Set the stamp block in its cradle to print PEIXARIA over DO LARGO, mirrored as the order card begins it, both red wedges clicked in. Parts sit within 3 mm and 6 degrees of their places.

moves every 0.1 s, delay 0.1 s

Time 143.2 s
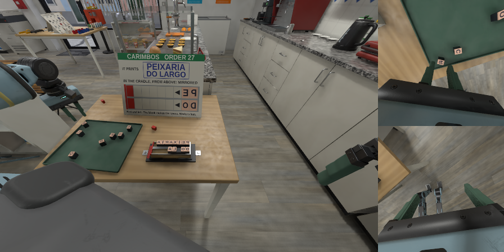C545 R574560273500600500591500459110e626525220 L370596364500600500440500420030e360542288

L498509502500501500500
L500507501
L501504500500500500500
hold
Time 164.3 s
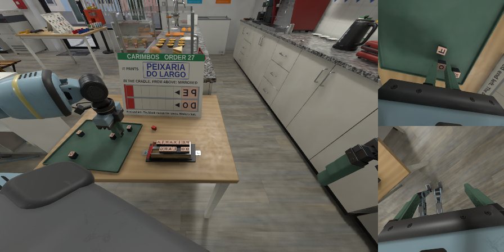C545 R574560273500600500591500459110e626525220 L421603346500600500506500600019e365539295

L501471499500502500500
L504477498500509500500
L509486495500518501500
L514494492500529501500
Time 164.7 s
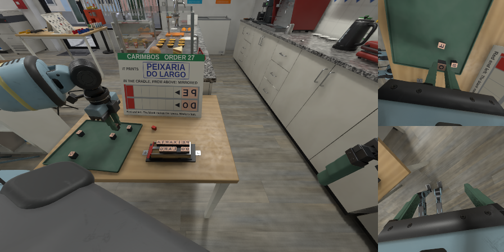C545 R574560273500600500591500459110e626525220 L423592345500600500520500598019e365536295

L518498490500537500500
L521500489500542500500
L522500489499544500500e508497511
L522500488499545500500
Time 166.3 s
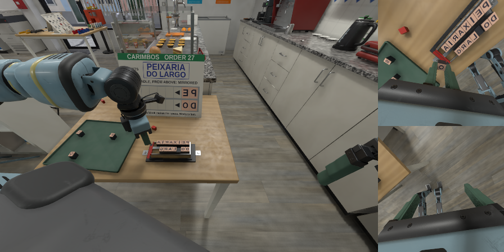C545 R574560273500600500591500459110e626525220 L458591326500600500541500409019e382528312

L515501492500532500500e515497509
L510503494500521500500e509499506
L506505497500511500500e506500504
L502511499500504500500e504505503
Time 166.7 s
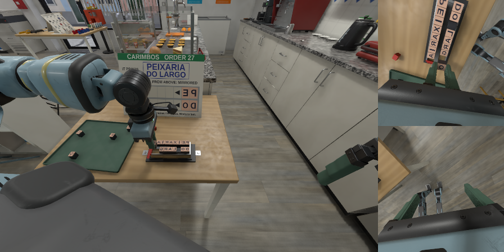C545 R574560273500600500591500459110e626525220 L464592323500600500501500400019e388527316

L500514500
L500512500
L500508500
hold
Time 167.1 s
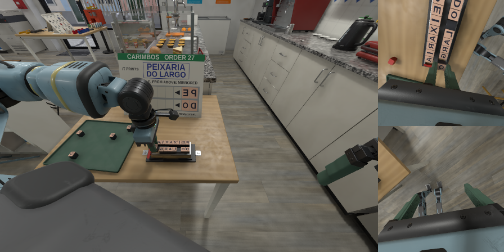C545 R574560273500600500591500459110e626525220 L464597323500600500500500400019e389529317

hold
L500500501
hold
L500500500
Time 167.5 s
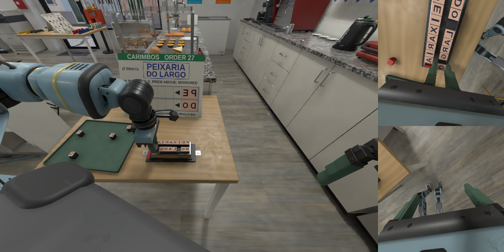C545 R574560273500600500591500459110e626525220 L464598323500600500500500400019e389529317

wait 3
L500501500
L501503500
L502505500
L503505500
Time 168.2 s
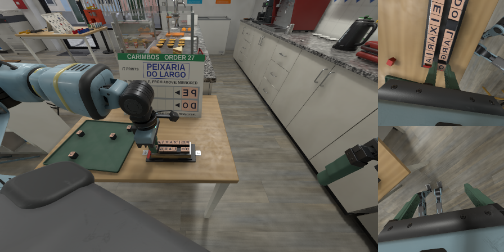C545 R574560273500600500591500459110e626525220 L465599323500600500500500400019e389529317

L503505500
L502505500
L501505500
hold
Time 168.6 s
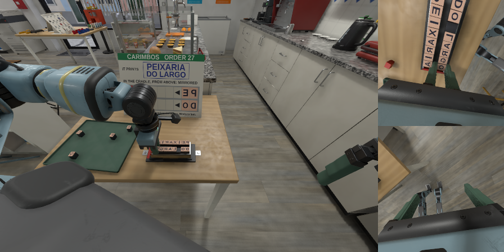C545 R574560273500600500591500459110e626525220 L466601323500600500500500400019e391530318

hold
L500501500500500500510
L500501500500500500503
L500500500
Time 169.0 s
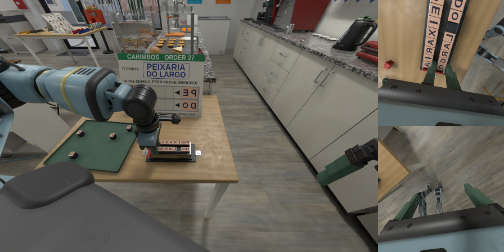C545 R574560273500600500591500459110e626525220 L466601323500600500500500400022e391530318

L500498501
L500494500
L500488500
L499485500
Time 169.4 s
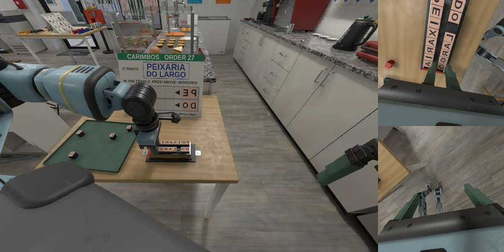C545 R574560273500600500591500459110e626525220 L466599323500600500500500400022e391529318

L499488503500498500500
L498494507500494500500
L494498518500484500500
L490499529500473500508e494504497
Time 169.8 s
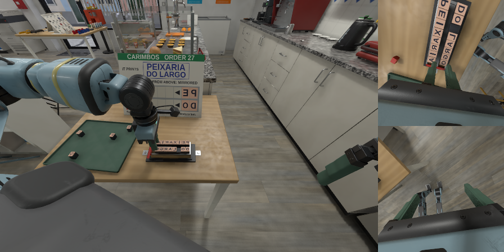C545 R574560273500600500591500459110e626525220 L464595327500600500511500401022e389527317

L487500540500464500500e495506498
L486500546500459500500
L485500549500457500500
L485500547501458500500
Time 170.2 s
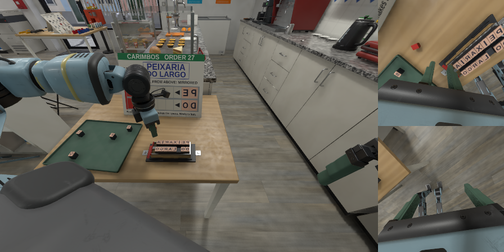C545 R574560273500600500591500459110e626525220 L458595346500600499564499423030e388528316

L488502539501465500500
L491506530500473500500e505505504
L494512518500484500500
L497515508501493500500
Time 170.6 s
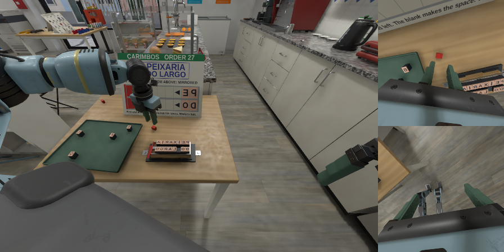C545 R574560273500600500591500459110e626525220 L454597358500600499589500454030e390528318

L500512502501498500500
L500508500
L500504500
hold
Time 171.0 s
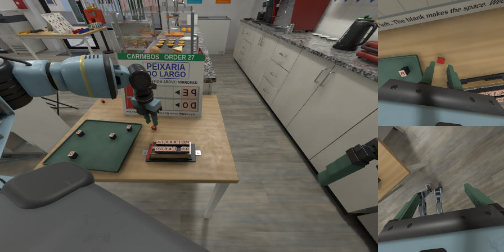C545 R574560273500600500591500459110e626525220 L454601359500600500590500457030e391531318

hold
L500500500
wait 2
L499505500
L499510499
L499513499
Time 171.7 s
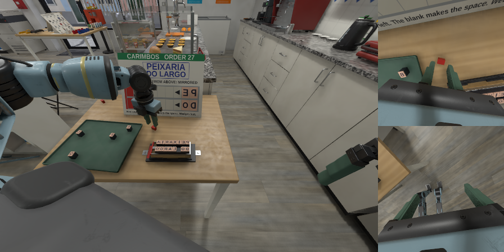C545 R574560273500600500591500459110e626525220 L453603359500600500590500457030e391531318

L499513499
L500511500
L501507500
L500504500
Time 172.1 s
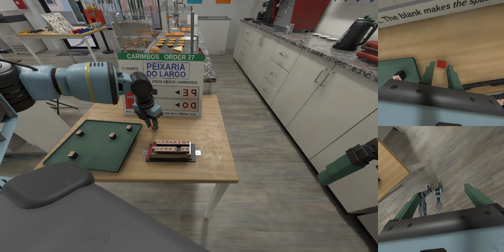C545 R574560273500600500591500459110e626525220 L453608359500600500590500457030e391532319

L500501500500500500483
hold
hold
L500500500
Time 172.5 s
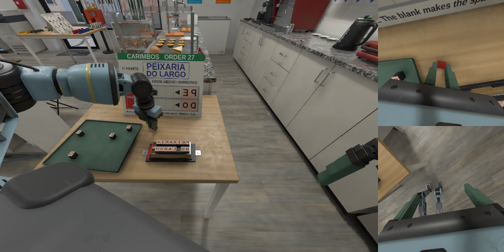C545 R574560273500600500591500459110e626525220 L453608359500600500590500457019e391533319

hold
L500498500500500500493
L500495500500500500504
L500487500
L500479500
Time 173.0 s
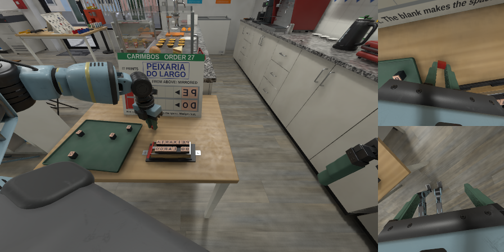C545 R574560273500600500591500459110e626525220 L453607359500600500590500457019e391532319

L500473500
L500471499500501500500
L500475497500504500500
L501482493500508500500e498496498
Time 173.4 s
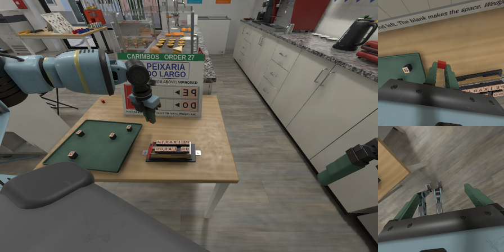C545 R574560273500600500591500459110e626525220 L453594358500600500589500455019e390527317

L504490485500517501500e496502498
L506496477500526501500e495501497
L508500470500534500500e496500497
L510500466499540500500e495500497
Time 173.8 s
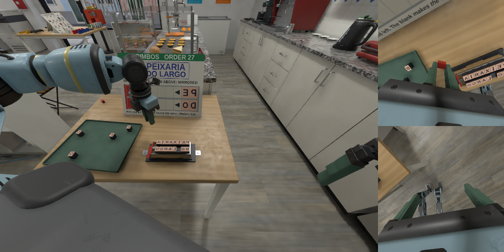C545 R574560273500600500591500459110e626525220 L455592351499600501573501432019e388528316

L510500464499542500500e497501498
L509500465500540500500e498499498
L508500471500534500500e499499499
L506501477500527500500e501499500
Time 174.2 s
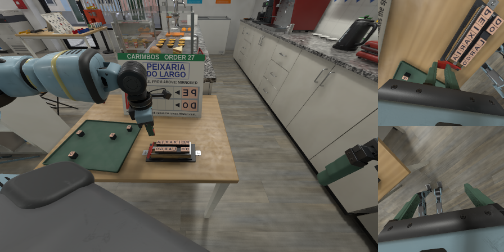C545 R574560273500600500591500459110e626525220 L460592336500600501522501402019e386528315

L504504486499517500500e501502501
L502507493499509500500
L501511497
L500514499
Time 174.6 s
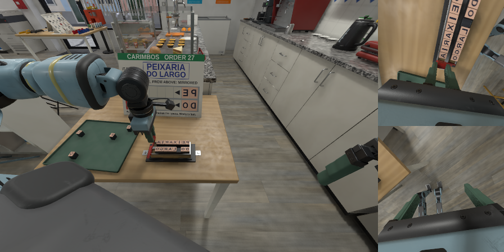C545 R574560273500600500591500459110e626525220 L461595331500600500499500400019e387529315

L500512500
L500507501
hold
L500501500
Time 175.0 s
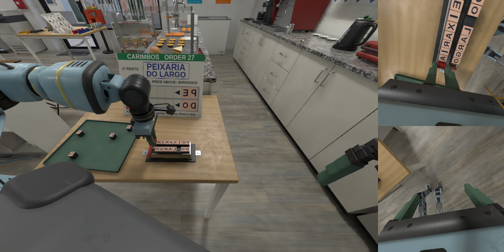C545 R574560273500600500591500459110e626525220 L461598331500600500500500400019e387530316

hold
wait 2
L500500500497500500500
L501500500492500500500
L501501501489500500500
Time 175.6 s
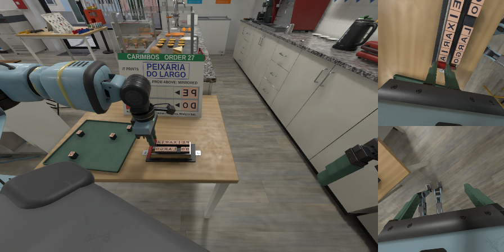C545 R574560273500600500591500459110e626525220 L461598331500600496500496400019e387530316

L500502501489500500500
L500503500492500500500
L500503500
L500502501500500500500
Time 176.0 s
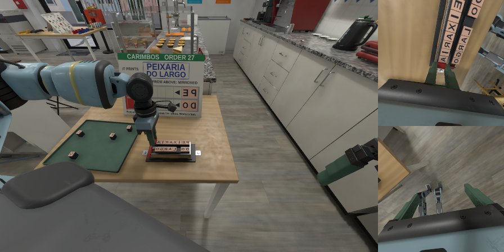C545 R574560273500600500591500459110e626525220 L461599331500599483500483401019e389530317

L500501502502500500500
L501502501505500500500
L501503500509500500500
L500503500510500500500
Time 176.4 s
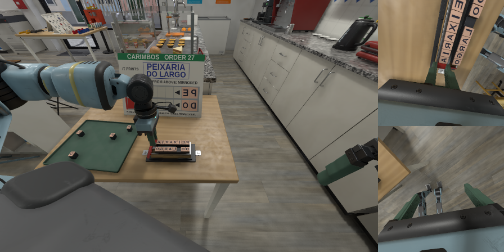C545 R574560273500600500591500459110e626525220 L461600332500599488500488401019e389530317

L499504499509500500500
L499503499507500500500
hold
hold
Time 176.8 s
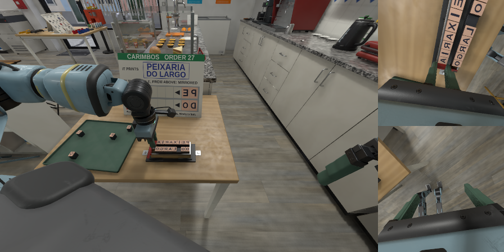C545 R574560273500600500591500459110e626525220 L461601331500600500499500400019e388530316

L500502500
L500504500
L500506500
L500508500
L500510500e502507502
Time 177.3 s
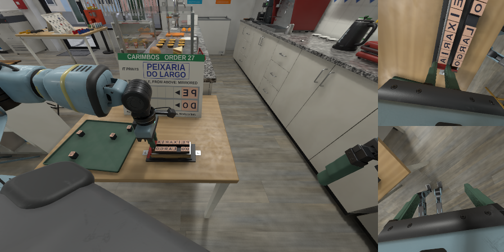C545 R574560273500600500591500459110e626525220 L461601332500600501499501400019e388530317

L500511500
L500512500
hold
hold
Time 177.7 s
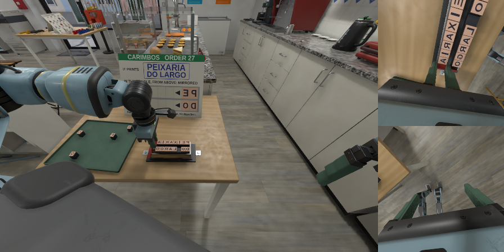C545 R574560273500600500591500459110e626525220 L461602332500600501499501400019e388531317

hold
L500507500
L500504500
L500502500
L501501500
L501500500
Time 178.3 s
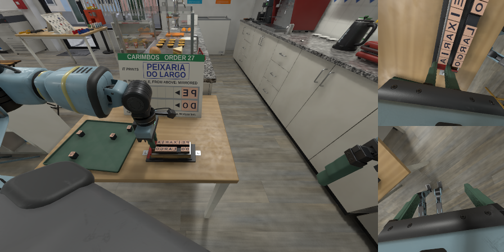C545 R574560273500600500591500459110e626525220 L461602331500600500499500400019e387531316

L501500500500500500510
L500500500500500500503
L500500500
L500499500
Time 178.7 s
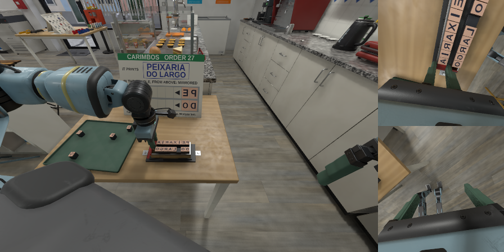C545 R574560273500600500591500459110e626525220 L461602331500600500499500400022e387531316

L500496500
L500489500
L500483500
L500477500
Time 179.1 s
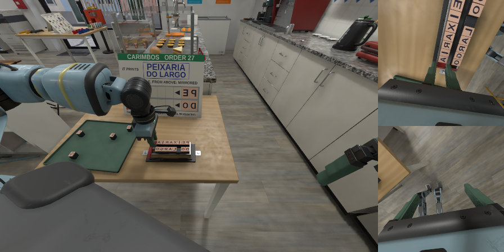C545 R574560273500600500591500459110e626525220 L461598331500600500499500400022e387529316

L500475500
L500483500
hold
hold
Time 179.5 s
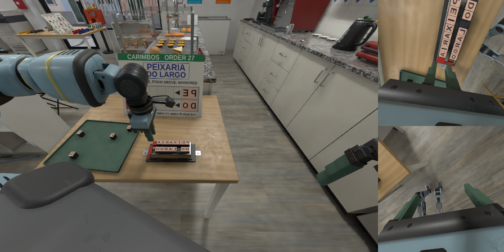C545 R574560273500600500591500459110e626525220 L461591331500600500499500400022e387527315

L500500500
hold
B500503499
B501509498
B502517497
B503523495
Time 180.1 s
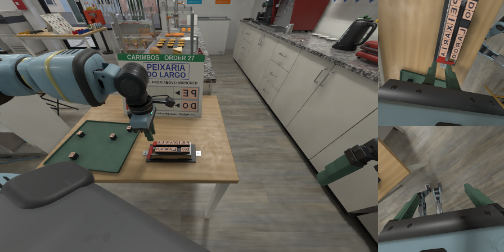C545 R574560273500600500591500459110e624525221 L461590331500600500499500400022e385526316

B504528494
B504531493
B504534493
B504535492
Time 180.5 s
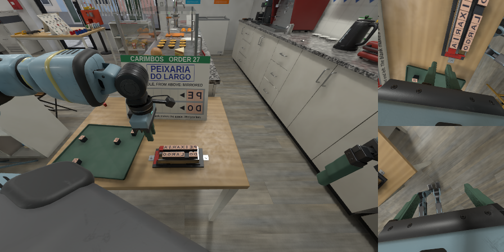C545 R574560273500600500591500459110e624525220 L461591331500600500499500400022e385526316

B504535492
B504533493
B504530494
B503525494
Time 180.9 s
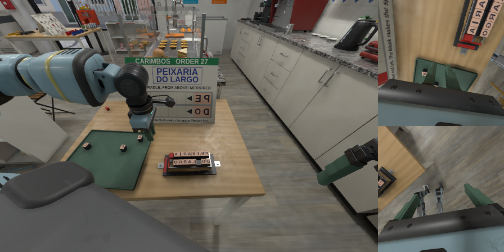C545 R574560273500600500591500459110e625525220 L461591331500600500499500400022e386526316

B502520495
B502514497
B501508498
hold
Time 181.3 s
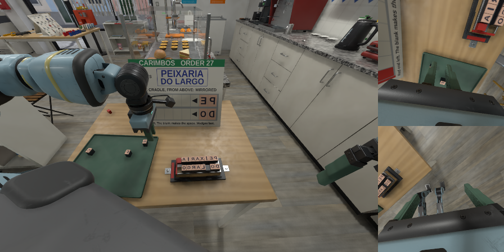C545 R574560273500600500591500459110e626525220 L462591331500600500499500400022e387526315

hold
hold
hold
hold
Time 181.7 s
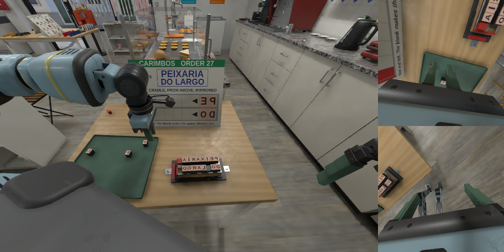C545 R574560273500600500591500459110e626525220 L461591331500600500499500400022e387526315

hold
hold
L498500501500499500508
L494500503500498500500
L484500507500495500500
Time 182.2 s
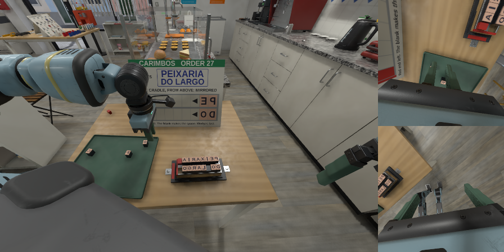C545 R574560273500600500591500459110e626525220 L461591332500600500500500400029e386527314

L472500513500492500500
L459500520500488500500
L449500526500484500500
L443500531500482500500
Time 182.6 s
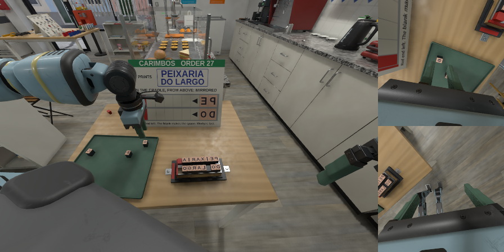C545 R574560273500600500591500459110e626525220 L447591338500600500514500401030e375530306

L442499535500481500500
L443500538500481500500
L443500539500481501500e490509490
L444500541500481501500e496507496
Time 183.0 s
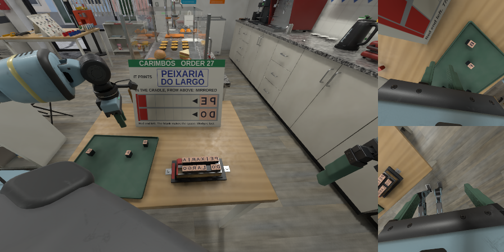C545 R574560273500600500591500459110e626525220 L426591351501600500538499408030e368534300

L446500544500481501500
L449499547501481500500
L452499548501481500500
L457501545501482501500
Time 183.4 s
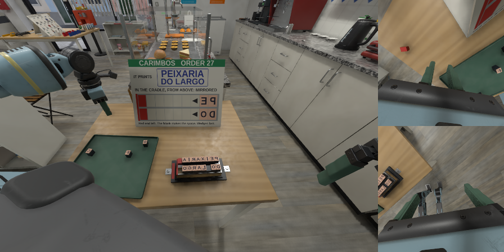C545 R574560273500600500591500459110e626525220 L399590371501600499565499424030e370534302

L463504542501485501500
L473510534500488501500
L482517525500492501500
L491521515501495501500
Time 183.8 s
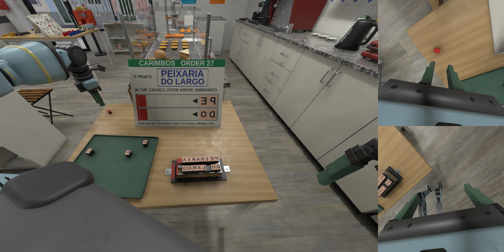C545 R574560273500600500591500459110e626525220 L384593387500600499580499439030e381533312

L497520507501498500500
L500514502
L501508501
L501504501
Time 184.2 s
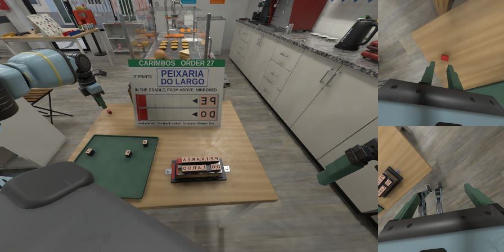C545 R574560273500600500591500459110e626525220 L383600389500600500581500442030e383535313

hold
hold
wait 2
L502501500
L504503499
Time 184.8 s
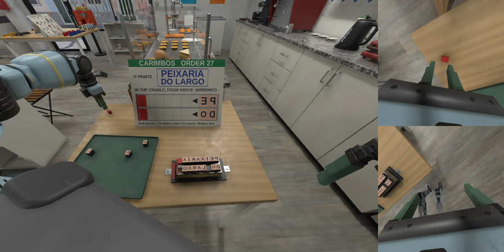C545 R574560273500600500591500459110e626525220 L383601390500600500581500442030e383535314

L506505499500501500500
L506506499
L504508499
L501509500
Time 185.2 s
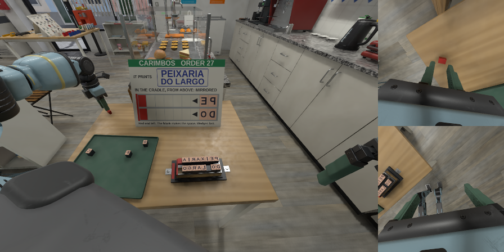C545 R574560273500600500591500459110e626525220 L385603389500600500581500441030e383536314

L500510500
L500509500
L500507500
L500505501
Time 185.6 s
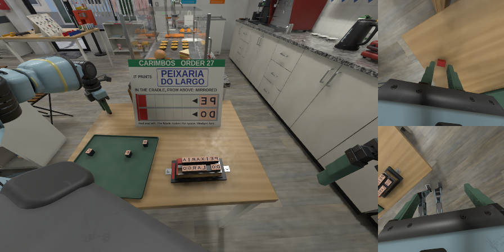C545 R574560273500600500591500459110e626525220 L385607389500600500581500441030e383537314

hold
L500501500500500500483
hold
hold
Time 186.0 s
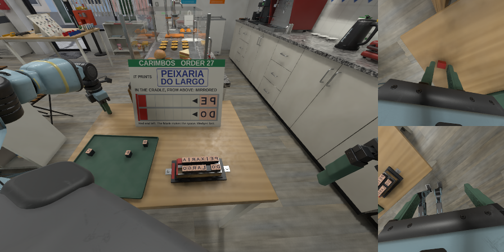C545 R574560273500600500591500459110e626525220 L385608389500600500581500441020e383538314

hold
hold
L500498500500500500493
L500494500500500500504
Re500499500 L500486500e497498497
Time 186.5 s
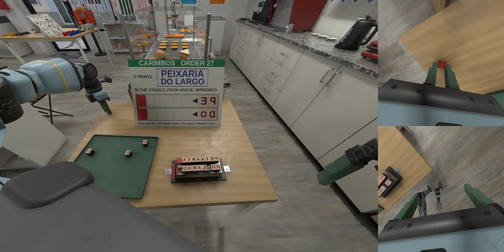C545 R574560273500600500591500459110e626525220 L385607389500600500581500441019e383537314

L500478500
L499471499
L500466499
L503468496
